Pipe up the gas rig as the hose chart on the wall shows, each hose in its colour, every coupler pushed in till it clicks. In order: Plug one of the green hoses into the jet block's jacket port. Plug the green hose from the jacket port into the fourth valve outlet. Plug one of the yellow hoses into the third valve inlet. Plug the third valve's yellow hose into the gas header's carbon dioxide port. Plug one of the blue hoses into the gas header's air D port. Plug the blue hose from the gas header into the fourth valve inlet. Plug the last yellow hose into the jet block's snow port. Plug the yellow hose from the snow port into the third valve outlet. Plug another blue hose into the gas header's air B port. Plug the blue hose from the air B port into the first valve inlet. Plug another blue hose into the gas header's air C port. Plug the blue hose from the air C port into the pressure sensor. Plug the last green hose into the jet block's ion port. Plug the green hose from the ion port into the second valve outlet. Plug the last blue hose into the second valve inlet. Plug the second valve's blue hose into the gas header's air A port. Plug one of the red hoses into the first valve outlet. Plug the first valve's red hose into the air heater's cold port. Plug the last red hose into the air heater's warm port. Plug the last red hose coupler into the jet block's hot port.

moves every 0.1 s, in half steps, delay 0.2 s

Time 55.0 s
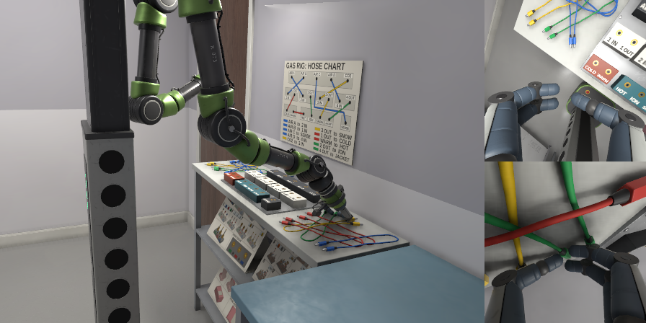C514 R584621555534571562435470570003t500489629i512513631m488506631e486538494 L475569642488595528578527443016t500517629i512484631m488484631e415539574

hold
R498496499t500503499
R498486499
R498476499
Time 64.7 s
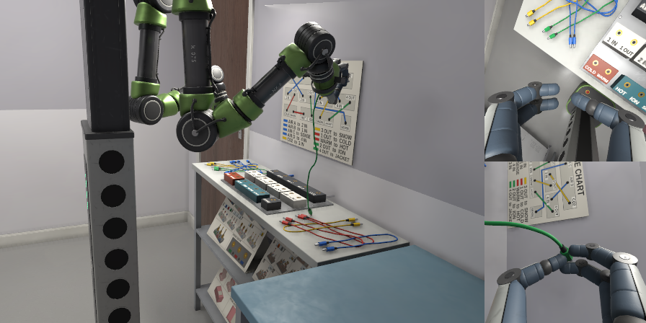C514 R569510523557511581512401505000t500493629i512513631m488499627e472540486 L475569642488595528578527443016t500517629i512484631m488484631e414539574

hold
hold
hold
hold
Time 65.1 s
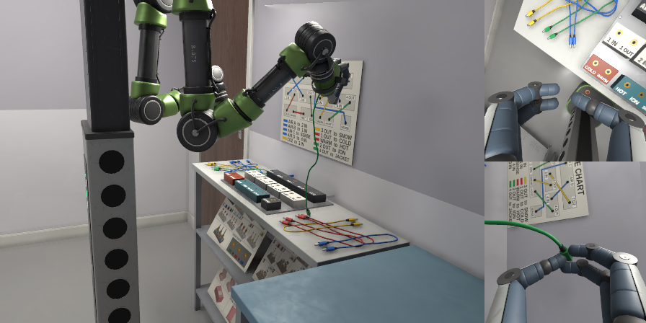C514 R569510523557512581513401505000t500493629i512513631m488500628e473540486 L475569642488595528578527443016t500517629i512484631m488484631e415539574

hold
hold
hold
R483516511510502507500
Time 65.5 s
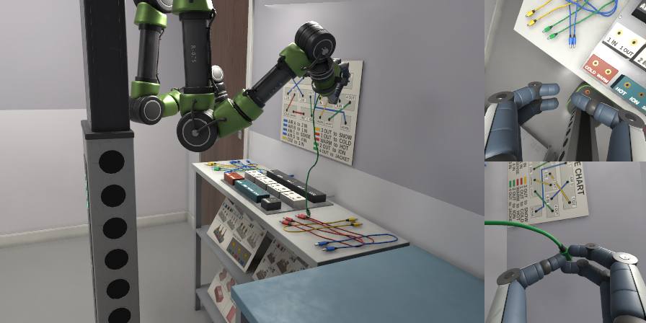C514 R569510523557512581512401505000t500493629i512512631m488500628e473540486 L475569642488595528578527443016t500517629i512484631m488484631e415539574

R469534525521504515500
R452556541531502532500
R443566550535498542500
R440572552534494553500
R442572551528490559500
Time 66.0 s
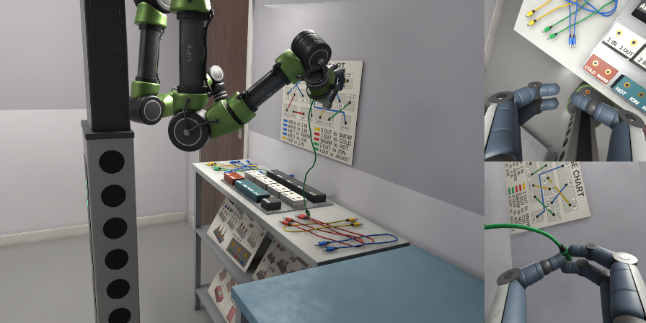C514 R566514527558509581520402496000t500492629i512512631m488500628e465540486 L475569642488595528578527443016t500517629i512484631m488484631e414539574

R444570548525490562500t500507497i500483487m500498498
R444568548522490563500
R445570546521496565500t500509495i500482485m500496497
R442570547518500565500t500505498i500484488m500499499
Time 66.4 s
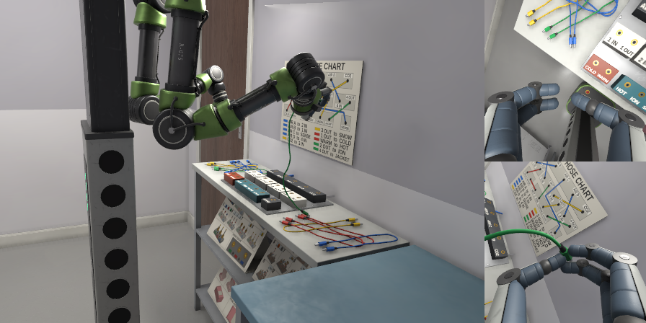C514 R555528537551512585553418480000t500493629i512512631m488500628e456539486 L475569642488595528578527443016t500517629i512484631m488484631e414539574

R442568544514506565500
R442568544511512566500
R442568544508520564500
R442568542507526562500
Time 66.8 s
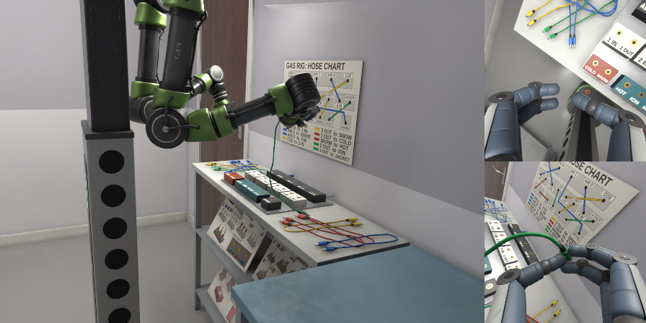C514 R547538543545520587576441473000t500493629i512512631m488500628e452538485 L475569642488595528578527443016t500517629i512484631m488484631e415539574

R442564542505534556500t500507497i500483487m500498498
R442564542508540551500t500509496i500482486m500496497
R439568545508546547500t500511494i500480484m500495496
R434576545506548541500t500513492i500479483m500493495
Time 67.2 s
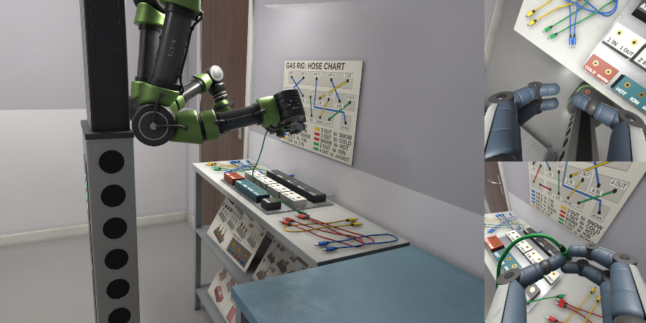C514 R538549551548533582587472460000t500493629i512512631m488500628e443536480 L475569642488595528578527443016t500517629i512484631m488484631e415539574

R435578543503538533500t500515490i500477481m500492494
R438576542499526524500t500517488i500476479m500491492
R441580549496522529500m500491493
R441588558493524541500t500517489i500475479m500491493
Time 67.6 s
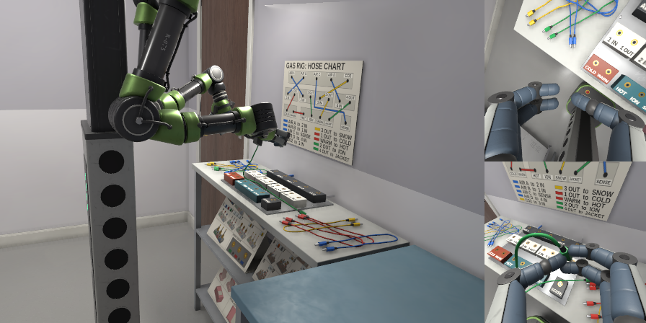C514 R528562558557544569579495438000t500493629i512513631m488499627e436531466 L475569642488595528578527443016t500517629i512484631m488484631e415539574

R438596565492528550500
R439600567496528552500
R450610558498522544500
R469616547500516531500
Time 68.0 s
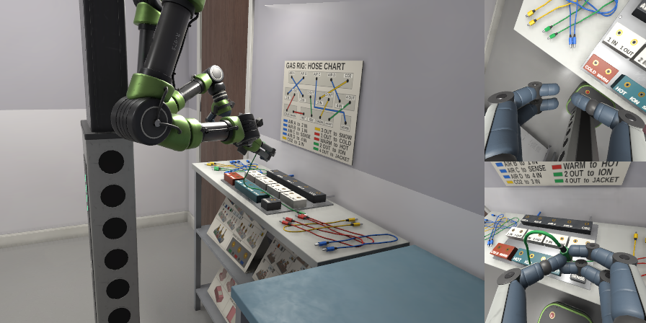C514 R518578568555560558567510426000t500493629i512513631m488498627e450532455 L475569642488595528578527443016t500517629i512484631m488484631e415539574

R486606531500508518500
R497586519500504509500
R501554507
hold
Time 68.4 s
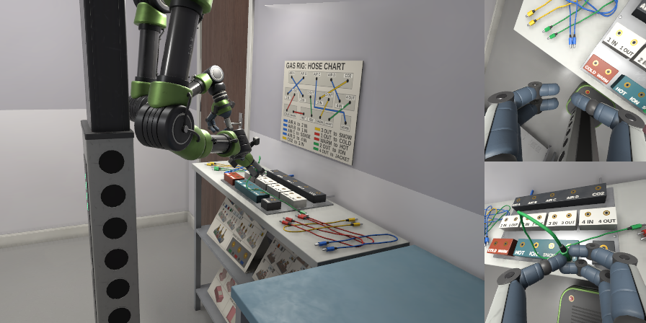C514 R513597576549569553557520421000t500493629i512513631m488498627e457535460 L475569642488595528578527443016t500517629i512484631m488484631e415539574

R500508500t500514493i500477481m500494495
Rt500510495i500479483m500496496
Rt500506498i500481485m500499498
Rt500505499i500483488m500500499
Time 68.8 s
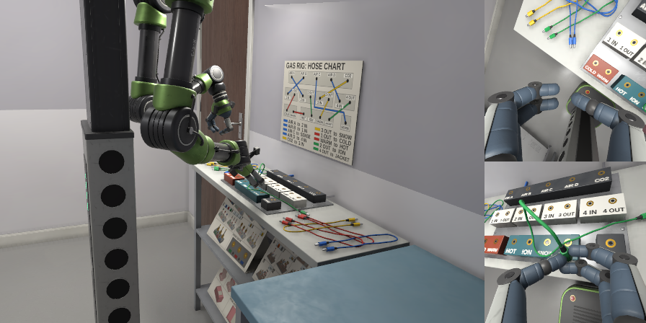C514 R513602576548570553557521420000t500493629i512513631m488498627e458536462 L475569642488595528578527443016t500517629i512484631m488484631e414539574

hold
hold
hold
R504504505
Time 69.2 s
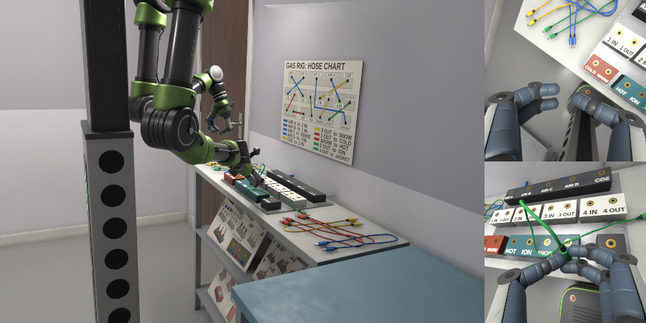C514 R513602577548570553557521420000t500493630i512513632m488500628e458536462 L475569642488595528578527443016t500517629i512484631m488484631e414539574

R511508510
R514514516
R516516517
R516522517
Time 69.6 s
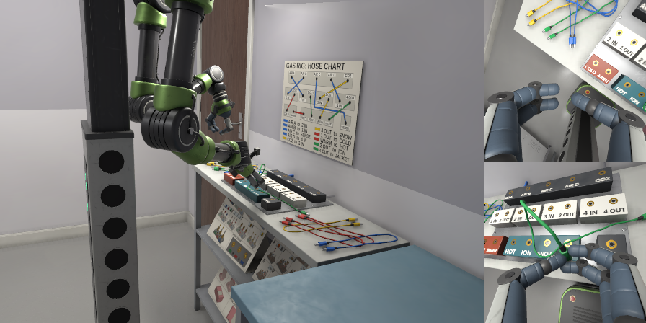C514 R514602577548570553557521421000t500493630i512513632m488500628e459536463 L475569642488595528578527443016t500517629i512484631m488484631e414539574

R515522514
R511524510
R507518508
R510512512
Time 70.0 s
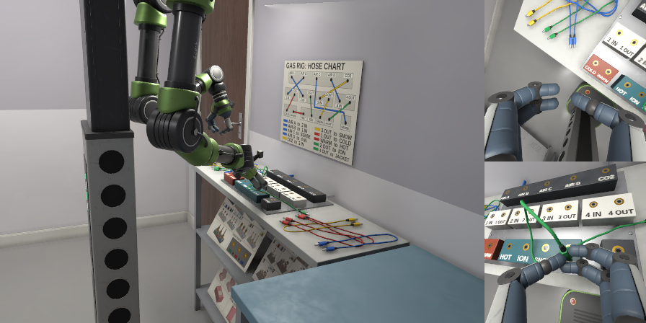C514 R517606580548570553557521421000t500493630i512513632m488500628e460537467 L475569642488595528578527443016t500517629i512484631m488484631e414539574

R514506516
R519500523
R522500527
R524500528
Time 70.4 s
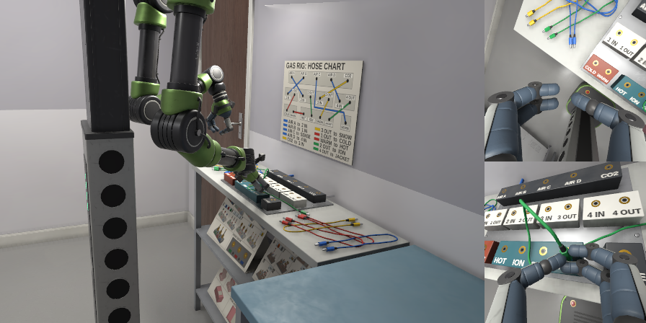C514 R518608582548570553557521421000t500493630i512513632m488500628e462538471 L475569642488595528578527443016t500517629i512484631m488484631e414539574

R522498527
R516498517
R507496508
R497492496
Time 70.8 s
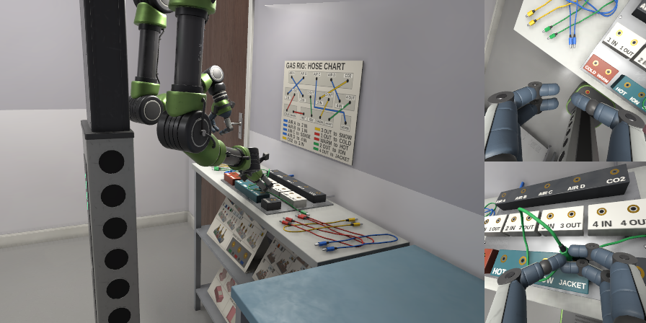C514 R522608587548570553557521420000t500493630i512513632m488500628e465539475 L475569642488595528578527443016t500517629i512484631m488484631e414539574

R488484487
R480480478
R473480473
R469484468
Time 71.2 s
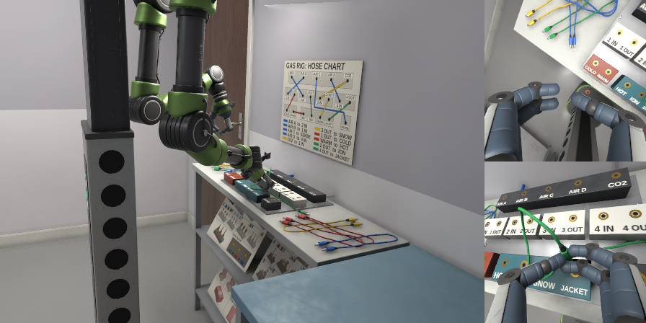C514 R523607587548570553557521420000t500493630i512513632m488500628e464539475 L475569642488595528578527443016t500517629i512484631m488484631e414539574

R468488466
R472492468
R478494473
R484498483
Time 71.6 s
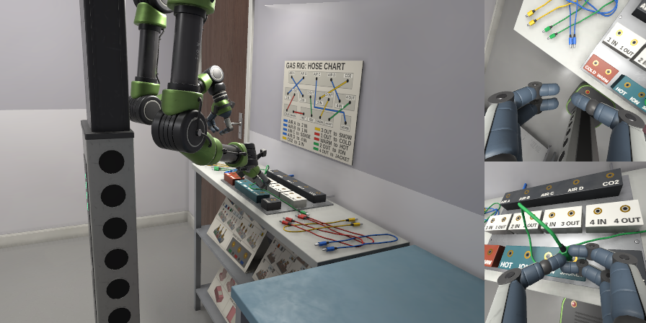C514 R519605583548570553557521421000t500493630i512513632m488500628e462538470 L475569642488595528578527443016t500517629i512484631m488484631e415539574

hold
hold
hold
hold
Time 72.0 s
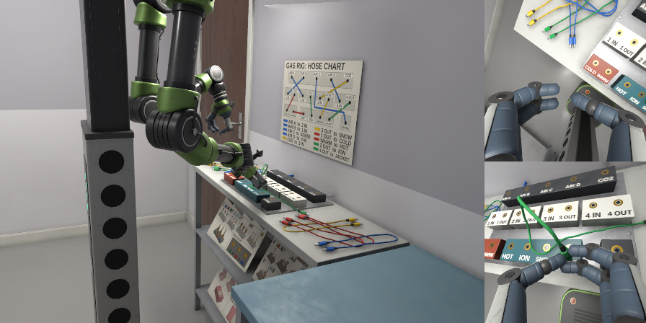C514 R516604580548570553557521421000t500493630i512513632m488500628e460537466 L475569642488595528578527443016t500517629i512484631m488484631e415539574

R515502510500502500500
R529504522501502503500
R533512528
R526518524501502503500
R512522515
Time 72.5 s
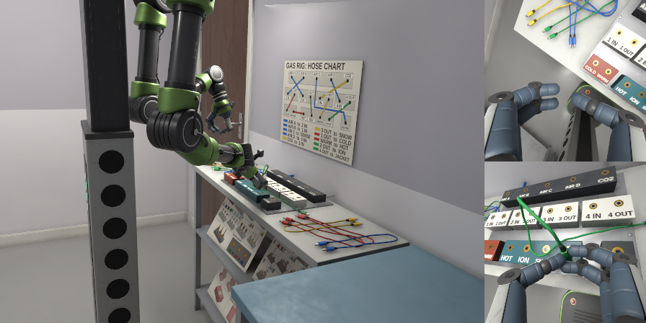C514 R517605581548570552557521420000t500493630i512513632m488500628e461538468 L475569642488595528578527443016t500517629i512484631m488484631e415539574

R505518507
R498514504
R497510501
R496508498
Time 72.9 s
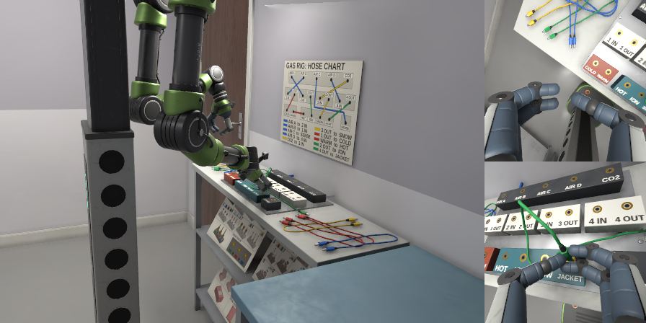C514 R521608584548571552556522420000t500493630i512513632m488500628e463539473 L475569642488595528578527443016t500517629i512484631m488484631e414539574

R496506495
R491506491
R487508486t500509496i500481486m500497497
Rt500511494i500480484m500495496
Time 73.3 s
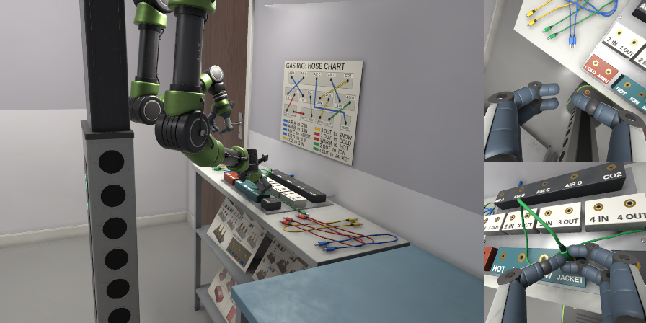C514 R521609585548570552556522420000t500493630i512513632m488500628e464539473 L475569642488595528578527443016t500517629i512484631m488484631e414539574

R489506490t500513492i500479483m500493495
Rt500515490i500477482m500492494
Rt500517487i500476480m500491492
Rt500518487i500475480m500490492
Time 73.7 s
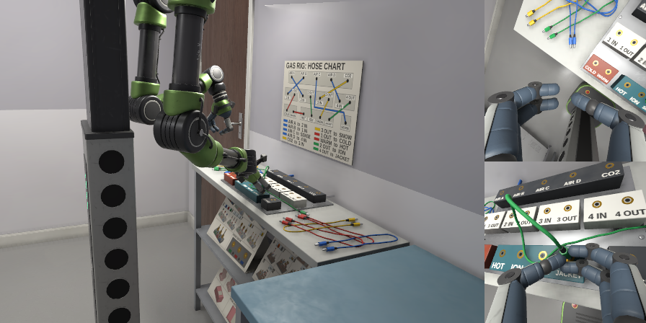C514 R520609583548570552556522420000t500493630i512513631m488499628e463538472 L475569642488595528578527443016t500517629i512484631m488484631e415539574

Rt500519487
hold
R494506495
R492510494
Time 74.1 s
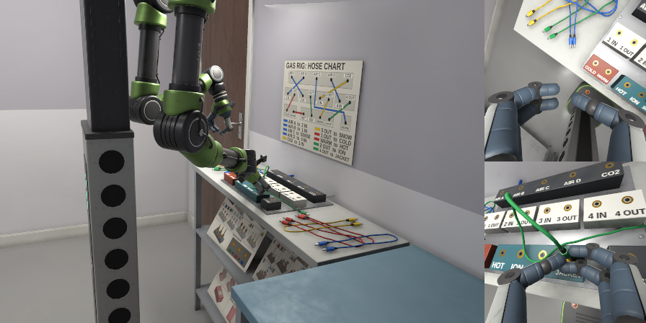C514 R519609583548570552556522420000t500493630i512513631m488498628e463538472 L475569642488595528578527443016t500517629i512484631m488484631e415539574

R489512490
hold
R494508495
hold
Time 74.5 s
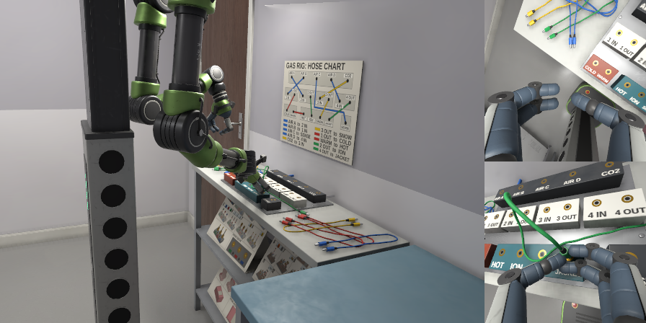C514 R519610583548570553556522420000t500493630i512513631m488498628e463538472 L475569642488595528578527443016t500517629i512484631m488484631e415539574

hold
hold
R497504496t500510494i500485491m500495496
R499500497t500501500i500499500m500499500
Rt500498500i500501500m500502500
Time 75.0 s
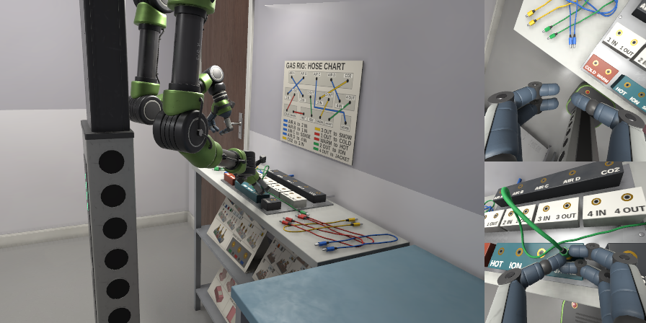C514 R519610583548570553556522420000t500493630i512513631m488498628e463538472 L475569642488595528578527443016t500517629i512484631m488484631e415539574

R500496500t500497500i500503500m500503500
R503486504497500501500t500495500i500504500m500504500
R506476505496500503500t500492500i500507500m500512501
R504478505i500504500m500513502
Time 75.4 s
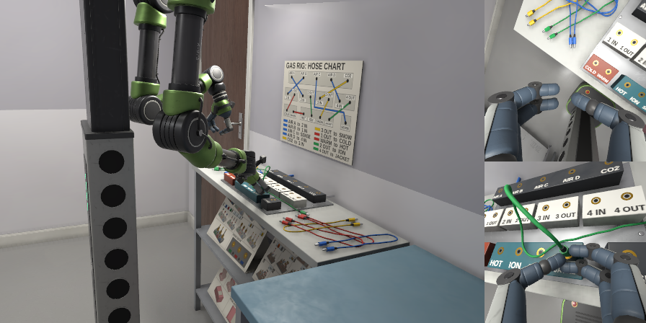C514 R519610582548571552556522420000t500491630i512514631m488499628e463538472 L475569642488595528578527443016t500517629i512484631m488484631e414539574

R503486504i500500499m500511502
Ri500496499m500507501
R500496500m500504501
hold
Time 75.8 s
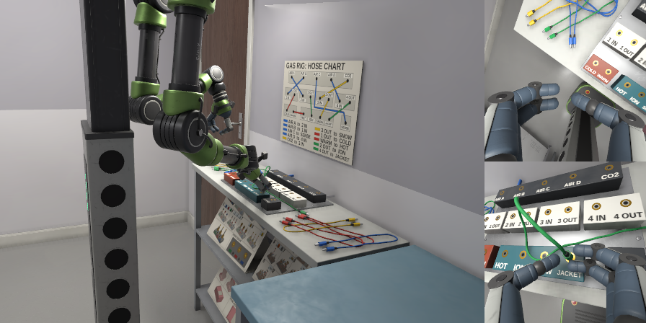C514 R520607583547572551555521419014t500484630i512519631m488511630e463538472 L475569642488595528578527443016t500517629i512484631m488484631e414539574

hold
hold
Rt500505500i500496500m500496500
R499500497i500495500m500495500
Rt500505500i500495500
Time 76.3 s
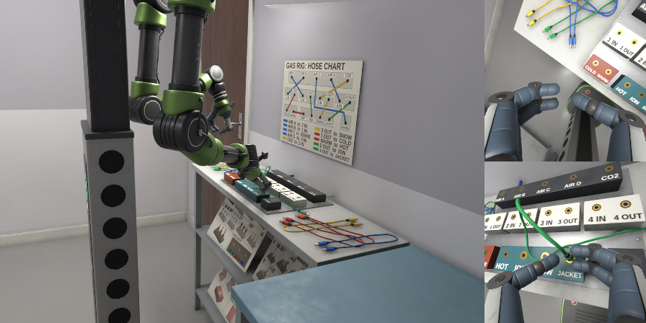C514 R520607583547572551555521419014t500483630i512515630m488515630e463538472 L475569642488595528578527443016t500517629i512484631m488484631e415539574

Rt500506500i500495500m500495500
Rt500505500i500495500m500495500
Rt500505500i500495500m500495500
R498504499t500501499i500499500m500500499
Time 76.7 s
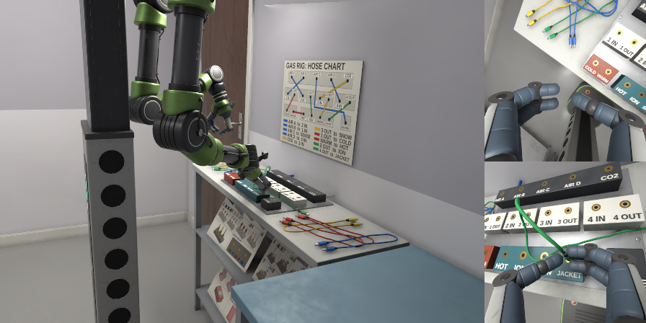C514 R520607583547572551555521419004t500489630i512510631m488510631e463538472 L475569642488595528578527443016t500517629i512484631m488484631e415539574

R498508499t500505497i500496498m500498499
R500514500m500498499
R500516500
R501520498
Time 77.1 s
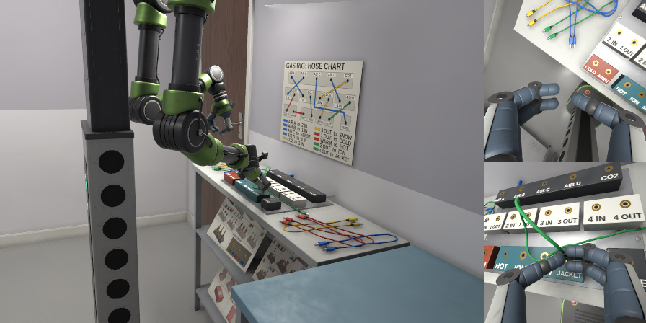C514 R520607583547572551555521419000t500491630i512508631m488507630e463538472 L475569642488595528578527443016t500517629i512484631m488484631e415539574

R502522496
R499522493
R497522492
hold
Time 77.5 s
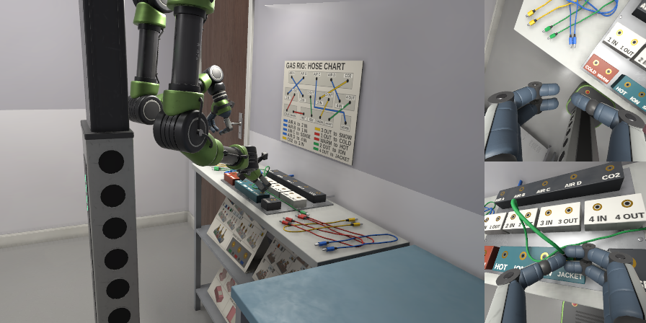C514 R520608584548571552555521420000t500492629i512508630m488505629e463538473 L474569642488595528578527443016t500517629i512484631m488484631e414538574

R501514498
hold
hold
R499504497t500503499i500497499m500501500
